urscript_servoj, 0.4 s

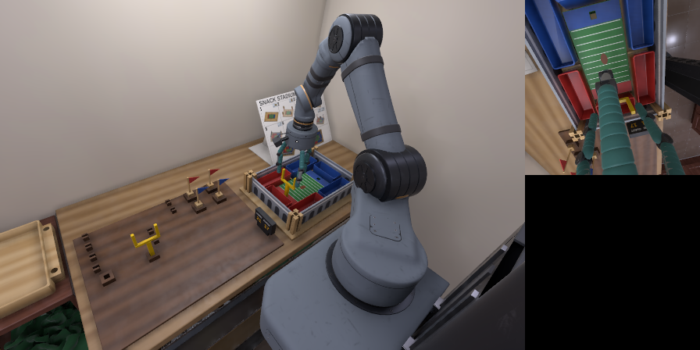R joints 57 -37 41 109 -8 35 31, 484 -250 126, -1 1 -100, -86 -50 0, 97. Torso joints 915. Base. Camera -5 326 719, 59 -51 -63, -61 -79 6
servoj([0.9925, -0.6511, 0.7106, 1.9109, -0.1424, 0.6119, 0.5346])
rq_move(62)
set_torso([0.915])
set_base([0.000, 0.000, 0.0000])

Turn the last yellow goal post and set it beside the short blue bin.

servoj([0.9049, -0.7040, 0.5228, 1.9672, -0.1891, 0.7583, 0.5199])
